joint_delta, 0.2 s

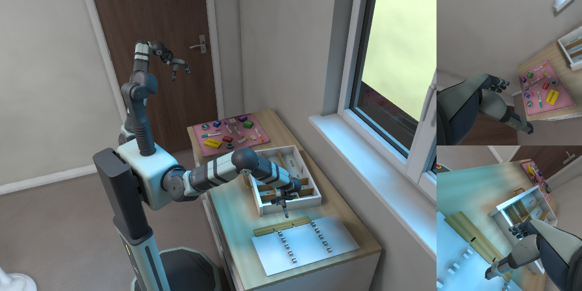R joints 148 41 -19 101 -6 -38 -100, 421 -405 863, -8 -18 -98, 42 88 -20, 81, tips 13 -10 103, 18 88 105, 3 89 105, -11 90 102. L joints 163 -10 -62 78 -77 -38 26, 464 326 1251, 0 0 -100, -100 0 0, 81, tips 13 10 103, 18 -89 104, 3 -89 105, -11 -90 102. Torso joints 670. Base. Camera -380 -1086 2025, 47 64 -60, 76 -64 -9

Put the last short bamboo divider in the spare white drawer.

R500500500500500500500497t500500500i498502499m500474494r501481499 B500500500
